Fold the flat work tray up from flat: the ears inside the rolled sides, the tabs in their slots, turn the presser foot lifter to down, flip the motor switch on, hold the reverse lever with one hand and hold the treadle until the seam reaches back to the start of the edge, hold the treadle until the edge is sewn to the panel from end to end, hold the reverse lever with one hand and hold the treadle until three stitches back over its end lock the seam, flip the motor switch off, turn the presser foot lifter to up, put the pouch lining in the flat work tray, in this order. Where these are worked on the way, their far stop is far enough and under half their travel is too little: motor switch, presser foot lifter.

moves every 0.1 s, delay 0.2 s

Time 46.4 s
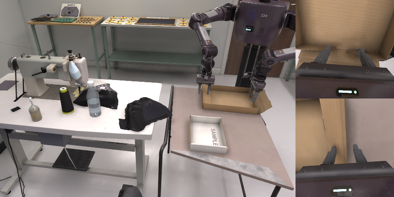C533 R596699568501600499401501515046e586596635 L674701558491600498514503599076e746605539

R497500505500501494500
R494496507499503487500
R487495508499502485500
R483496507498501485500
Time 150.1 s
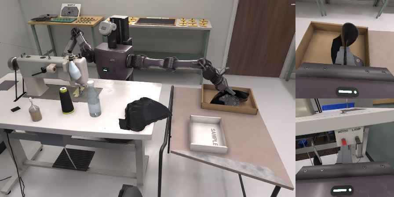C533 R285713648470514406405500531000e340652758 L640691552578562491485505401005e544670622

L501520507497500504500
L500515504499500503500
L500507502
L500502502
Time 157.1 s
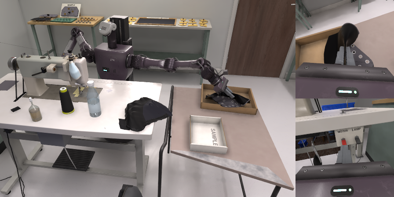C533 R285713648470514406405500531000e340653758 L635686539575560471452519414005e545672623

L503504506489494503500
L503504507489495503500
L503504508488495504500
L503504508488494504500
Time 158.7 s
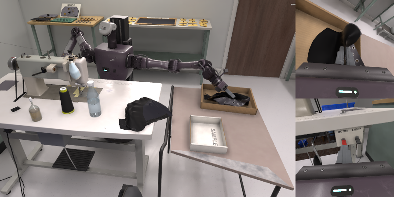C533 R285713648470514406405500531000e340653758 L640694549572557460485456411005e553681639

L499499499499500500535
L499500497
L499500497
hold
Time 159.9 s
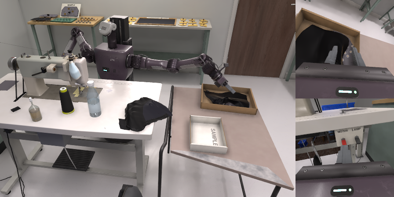C533 R285713648470514406405500531000e340653758 L637682553573562472485475404040e550676632

L493469517515499497500
L493472517514499497500
L496482511509499499500
hold
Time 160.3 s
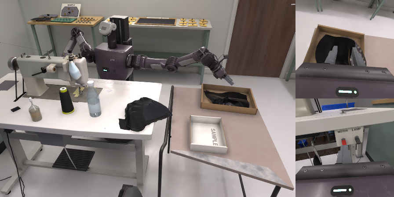C533 R285713648470514406405500531000e340653758 L635669560575564487485497401040e547670628

L500499501
hold
hold
hold
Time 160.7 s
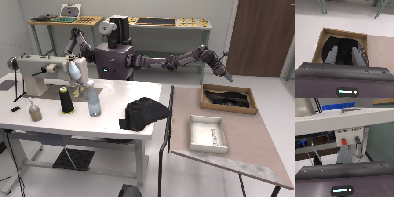C533 R285713648470514406405500531000e340653758 L635668560575565489486500401040e547669627

hold
hold
hold
hold
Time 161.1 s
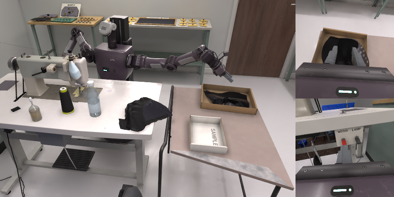C533 R285713648470514406405500531000e340653758 L635668560575565489486500401040e547669627

hold
hold
hold
hold
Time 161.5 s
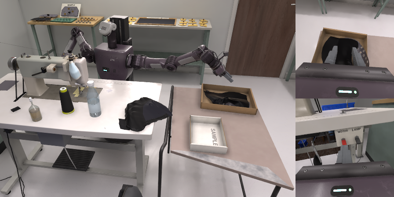C533 R285713648470514406405500531000e340653758 L635668560575565489486500401040e547669627

done
